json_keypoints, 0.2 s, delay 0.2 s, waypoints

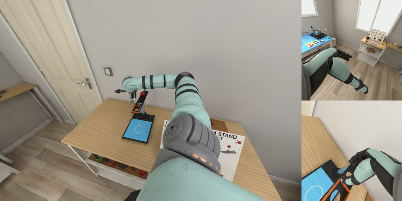R 441 -526 286, 0 0 -100, 47 -88 0, 44, tips 13 11 105, 18 68 105, 3 67 105. L 434 302 601, 64 -40 -65, -43 -89 13, 81, tips 13 10 103, 18 -89 104, 3 -89 105. Base. Head -60 37. Camera 38 -75 723, 40 -69 -60, -87 -50 0
{"right": {"points": [441.9, -526.6, 405.9, 426.5, -498.0, 286.0, 456.4, -554.8, 285.8], "thumb": [12.8, 10.7, 104.6], "index": [18.2, 67.7, 105.4], "middle": [3.2, 67.2, 105.4]}, "left": {"points": [356.8, 350.3, 679.9, 412.1, 257.2, 607.8, 455.4, 347.1, 595.1], "thumb": [12.7, 10.3, 103.3], "index": [17.8, -89.0, 104.3], "middle": [3.4, -89.5, 105.3]}, "base": [0.0, 0.0, 0.000], "head": [-1.049, 0.646]}

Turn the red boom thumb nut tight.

{"right": {"points": [439.1, -607.9, 416.7, 415.1, -585.8, 296.9, 462.5, -628.6, 296.5], "thumb": [12.9, 10.8, 104.6], "index": [18.3, 68.2, 105.5], "middle": [3.3, 67.1, 105.4]}, "left": {"points": [355.9, 349.2, 680.3, 411.1, 256.0, 608.3, 454.4, 345.9, 595.4]}, "base": [0.1, 0.0, 0.000]}
